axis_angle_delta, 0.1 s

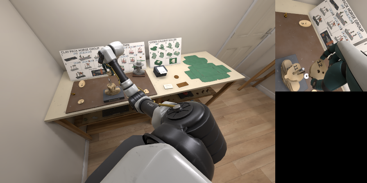R 585 -299 259, -1 0 -100, 99 15 -1, 34, tips 15 13 124, 15 81 125, 6 45 63, -10 42 56, -22 42 51. Base. Head -45 50. Camera 47 -59 694, 45 -45 -77, -71 -71 0

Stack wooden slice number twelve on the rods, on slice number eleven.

position: -0.4 1.3 -0.1; rotation: 0.13 0.12 0.98 0.5; gripper: 1.9; thumb: 0.1 1.1 -0.1; index: 0.1 -1.3 -0.1; middle: 0.0 0.0 0.0; ring: 0.0 0.0 0.0; little: 0.1 -0.1 0.1
base: 0.0 0.0 0.0
head: 0.1 0.0
